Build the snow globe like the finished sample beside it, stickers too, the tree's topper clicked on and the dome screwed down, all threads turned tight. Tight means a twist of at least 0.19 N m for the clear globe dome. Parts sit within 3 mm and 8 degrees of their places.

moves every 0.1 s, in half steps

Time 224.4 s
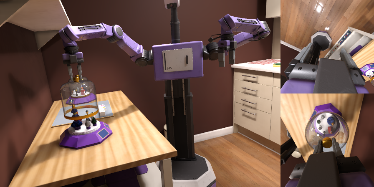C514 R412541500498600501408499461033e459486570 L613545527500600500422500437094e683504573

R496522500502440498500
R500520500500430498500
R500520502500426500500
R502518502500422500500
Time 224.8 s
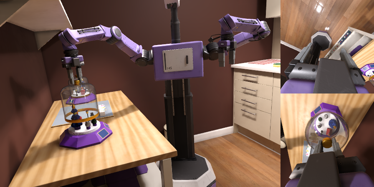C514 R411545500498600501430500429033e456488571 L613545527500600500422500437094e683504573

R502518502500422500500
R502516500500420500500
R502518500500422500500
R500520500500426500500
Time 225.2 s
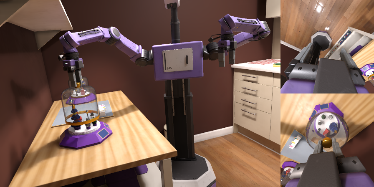C514 R411548500498600500468500405033e454489573 L613545527500600500422500437094e683504573

R502522500500434500500
R502526502500448500500
R502526502500464500500
R502526502500480500500
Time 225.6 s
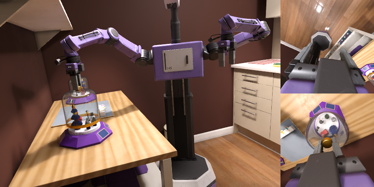C514 R411552500498600500494500400033e452490574 L613545527500600500422500437094e683504573

R502522500500490500500
R502516500
hold
R500504502
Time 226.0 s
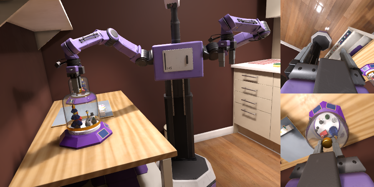C514 R411556500498600500498500400033e451491574 L613545527500600500422500437094e683504573

R500500502
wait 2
R502496500500498500500
hold
R502498500
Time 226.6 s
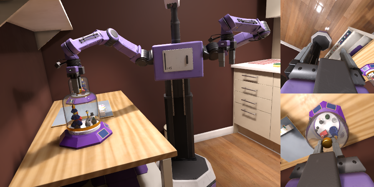C514 R411556500498600500499500400033e451491574 L613545527500600500422500437094e683504573

R500504502
R500510502
R500512502
R500512500
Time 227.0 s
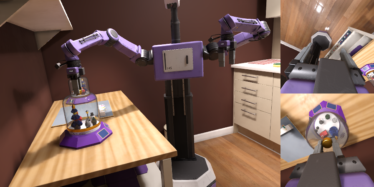C514 R411558500498600500499500400033e451491574 L613545527500600500422500437094e683504573

R500512500
R502512500
R502512500
R502510500
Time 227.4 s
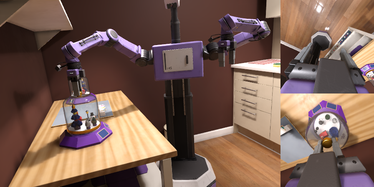C514 R411560500498600500499500400033e450492574 L613545527500600500422500437094e683504573

hold
R502496502
hold
hold
hold
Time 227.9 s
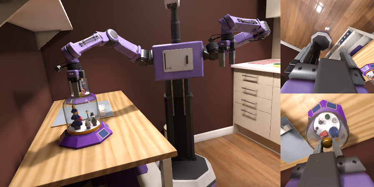C514 R411561500498600500499500400033e450492574 L613546527500600500422500437094e683504573

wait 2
R504496502500524498500
R502496502498552496500
R502496502498586496500
R502498500498610496500
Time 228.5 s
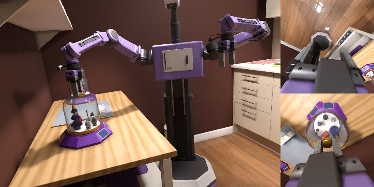C514 R411561500499600500476500403033e451492573 L613545527500600500422500437094e683504573

R502498500498626498500
R502498500500632500500
R502498500500636500500
R500498500500636500500
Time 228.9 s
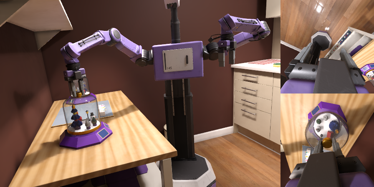C514 R411561500500600500417500444033e455490570 L613545527500600500422500437094e683504573

R500498498500638500500
R500498498500636500500
R498498498500636500500
R498498498500636500500
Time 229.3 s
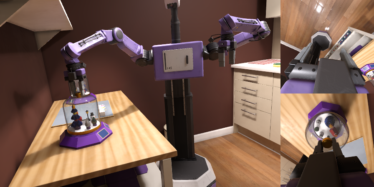C514 R412561500501600500402500518033e459489567 L613545527500600500422500437094e683504573

R498498498500638500500
R496498498500638502500
R496498498500638502500
R496498500502638502500
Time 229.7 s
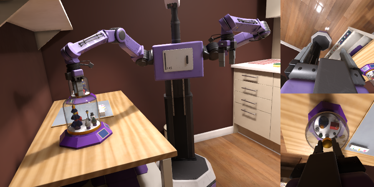C514 R412561500501600500443501582033e463489564 L613545527500600500422500437094e683504573

R494498499502636502500
R494498499502636502500
R494498501502636500500
R494498501502638500500
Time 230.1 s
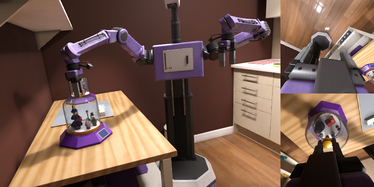C514 R412561500501600499517501599033e466490561 L613546527500600500422500437094e683504573

R494498501502638500500
R496498504502634500500
R496498504504618500500
R496498504504594500500
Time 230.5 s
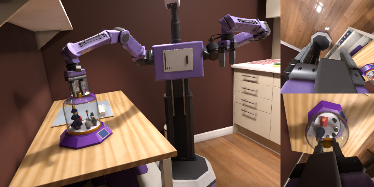C514 R412561499501600498580500560033e469491559 L613546527500600500422500437094e683504573

R496496504504560500500
hold
R497496506502512500500
hold
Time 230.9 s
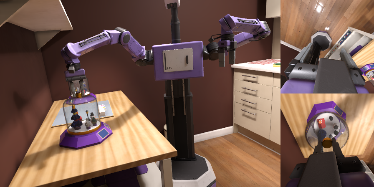C514 R412561499500600499593500538033e470491558 L613546527500600500422500437094e683504573

hold
hold
R500496502500498500500
hold
hold
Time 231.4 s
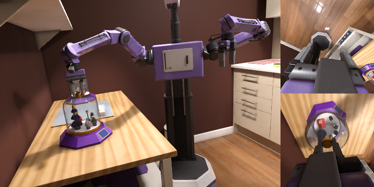C514 R412561499500600499593500537033e470491558 L613546527500600500422500437094e683504572

hold
hold
R500496502
hold
hold
R500498502500502500510
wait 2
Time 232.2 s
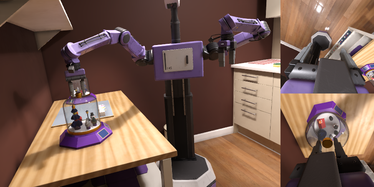C514 R412561499500600499593500537043e470491558 L613545527500600500422500437094e683504573

R502502500500500500500
R500502500500494500500
R498502502502474500500
R498500504502448500500
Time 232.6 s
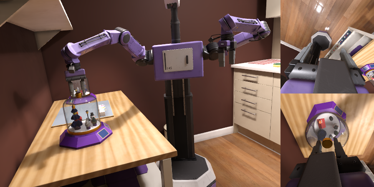C514 R412561499500600499592500540043e470491558 L613546527500600500422500437094e683504573

R498500504502414500500
R500498502500388500500
R500498502500372500500
R500500500500366500500
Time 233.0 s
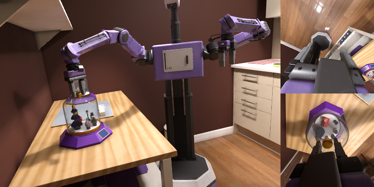C514 R411561500500600500564500576043e468490560 L613545527500600500422500437094e683504573

R500500500500364500500
R500500500500364500500
R500500500500364500500
R500500502500364500500
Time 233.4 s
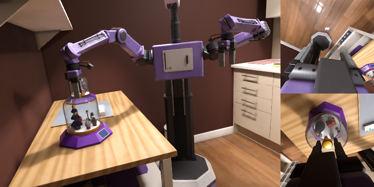C514 R411561500500600500494500600043e464490563 L613545527500600500422500437094e683504573

R500498500500364500500
R500500500500364500500
R500500500500364500500
R500500500500364500500e483502514
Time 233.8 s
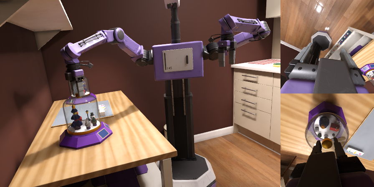C514 R411561500500600500421500561043e460489566 L613545527500600500422500437094e683504573

R500498500500364500500
R500498500500362500500
R500500500500362500500
R500500500500362500500
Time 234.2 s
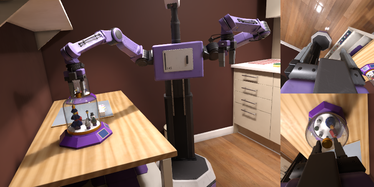C514 R411561500500600500400500498043e457490568 L613546527500600500422500437094e683504573

R500500500500364500500
R500500500500368502500
R500500500500384502500
R500500502500408500460
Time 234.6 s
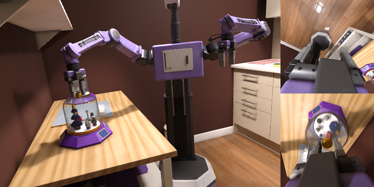C514 R411561500500600500429500430043e453491571 L613545527500600500422500437094e683504573

R500498500500442500460
R500500500500472500467
R500500500500490500500
hold
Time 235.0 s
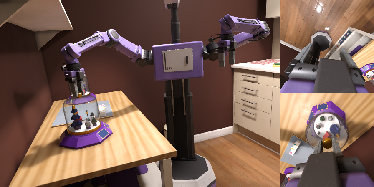C514 R411561500500600500455500411033e452492572 L613545527500600500422500437094e683504573

hold
hold
R500500502500524500500
R500500502500552500500
R500500502500590500500
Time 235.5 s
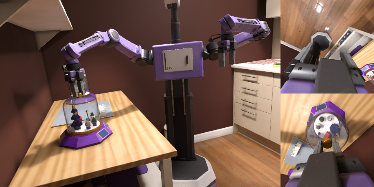C514 R411561500500600500446500416033e452491572 L613545527500600500422500437094e683504573

R500500500500616500500
R500500500500632500500
R500500500500638500500
R498500500500640500500
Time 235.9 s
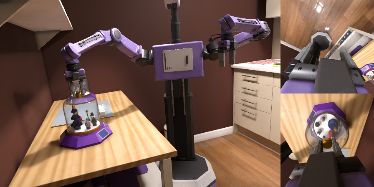C514 R411561500500600500408500461033e456490569 L613545527500600500422500437094e683504573

R498500500500642500500
R498500500500642500500
R498500500500642500500
R498500500500642500500
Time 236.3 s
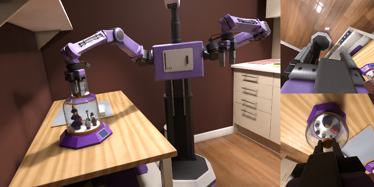C514 R412561500500600500408500539033e460490566 L613546527500600500422500437094e683504573

R498500500500642500500
R498500502500642500500
R498500502500642500500
R498500502500642500500
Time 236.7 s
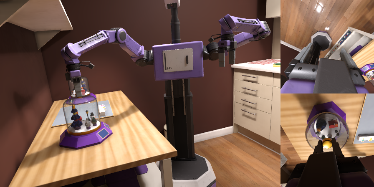C514 R412562500500600500465500593033e464490563 L613546527500600500422500437094e683504573

R498500502502640500500
R498500502502622500500
R498500502502598500500
R498500502502562500500
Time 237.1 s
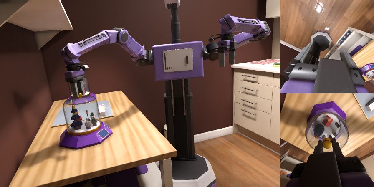C514 R412562500501600499544500590033e467491561 L613546527500600500422500437094e683504573

R498500502502532500500
hold
hold
hold
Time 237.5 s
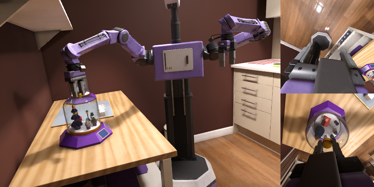C514 R412562500500600499556500583033e468491560 L613546527500600500422500437094e683504573

hold
R498500502502514500500
R498500502502528500500
R498500502502538500500
R498500502502538500500
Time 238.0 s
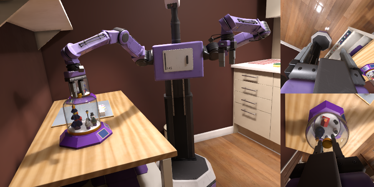C514 R412562500500600499563500577033e468491560 L613546527500600500422500437094e683504573

R498500502502528500500
hold
hold
hold
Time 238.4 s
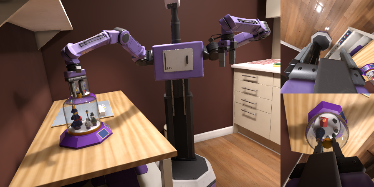C514 R412562500500600499574500567033e469491559 L613546527500600500422500437094e683504573

hold
R498500502502500500519
hold
hold
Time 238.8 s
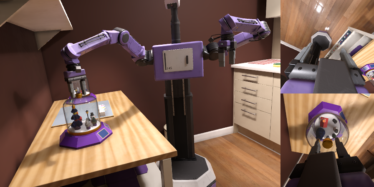C514 R411562500500600500574500567052e468491559 L613545527500600500422500437094e683504573

hold
R502500502500500500500
hold
hold
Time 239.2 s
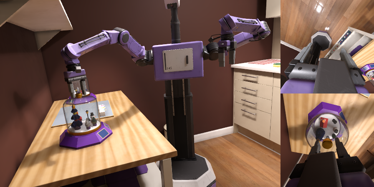C514 R411562500500600500574500567052e468491559 L613545527500600500422500437094e683504573

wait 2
R500498498
R500494500
R500484500
R500474500
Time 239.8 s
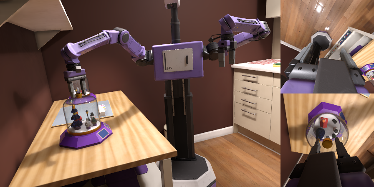C514 R411561500500600500574500567052e469491560 L613545527500600500422500437094e683504573

R500460500
R500450500
R500448500
R500452500
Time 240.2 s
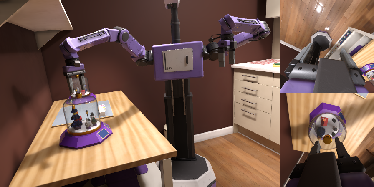C514 R411555500500600500574500567052e468489561 L613545527500600500422500437094e683504573

R500466500
R500478500
hold
hold
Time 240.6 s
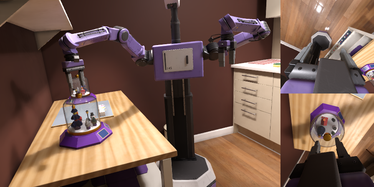C514 R411550500500600500574500567052e468489562 L613545527500600500422500437094e683504573

hold
hold
B502500502
B507500509
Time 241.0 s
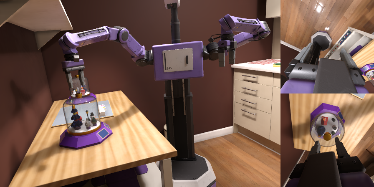C514 R412549500500600500574500567052e468489561 L613545527500600500422500437094e683504572

B514500519
B521501530
R505502492 B529501539
L504502496 B536501547
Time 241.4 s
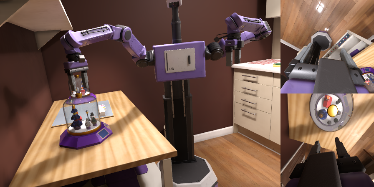C514 R422549479500600500568500573052e473489545 L620545524500600500428500431094e686504574

R505500494 B541502554
B546503563
B551503568
B555504572
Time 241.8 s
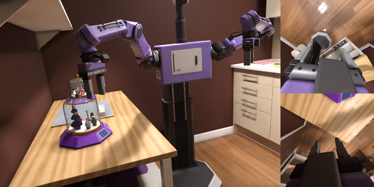C514 R455549430500600500551500586052e488489511 L640545516500600500444500417094e693504578

L504502498 B557504577
R504500498 B559504579
B559504579
B559505580
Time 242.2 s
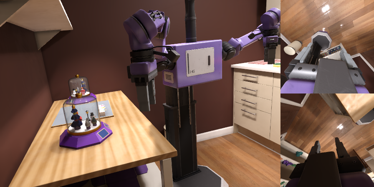C514 R505549384500600500529500596052e517489471 L664545512500600500465500406094e700504585

B558505578
B557504574
B554504569
B549504566
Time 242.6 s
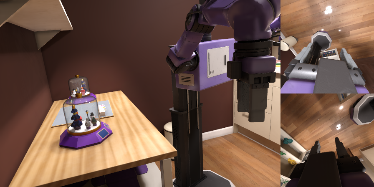C514 R561550354500600500507500600052e554489441 L687546514500600500487500401094e705504594

B544503560
B539503551
R496496504 B533502543
B527502534
